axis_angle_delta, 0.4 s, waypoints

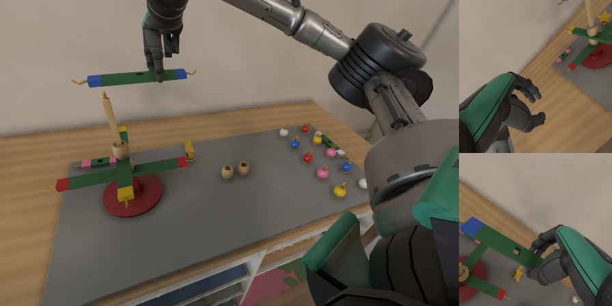R 595 -254 326, 1 4 -100, 96 -28 0, 23, tips 15 26 124, 24 63 125, 6 64 125, -10 42 56, -22 42 51. L 524 200 308, 0 0 -100, -85 52 -1, 26, tips 15 -27 124, 24 -67 125, 6 -68 125, -10 -40 66, -22 -39 60. Base. Head -40 34. Camera 134 -57 519, 54 -53 -65, -64 -77 10

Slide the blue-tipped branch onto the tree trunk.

right position: -3.8 8.8 3.8; rotation: 0.66 0.13 -0.74 1.4; gripper: 0.8; thumb: 0.1 1.7 -0.5; index: -0.1 -0.8 -0.3; middle: 0.0 -0.8 -0.3; ring: 0.0 0.0 0.0; little: 0.1 -0.1 0.0
left position: 0.0 0.0 0.0; rotation: -0.55 -0.83 0.07 0.1; gripper: 2.6; thumb: 0.0 0.1 0.1; index: 0.0 0.0 0.0; ring: 0.0 0.0 0.0; little: 0.0 0.0 0.0
base: 0.0 0.0 0.0
head: 0.0 -0.1
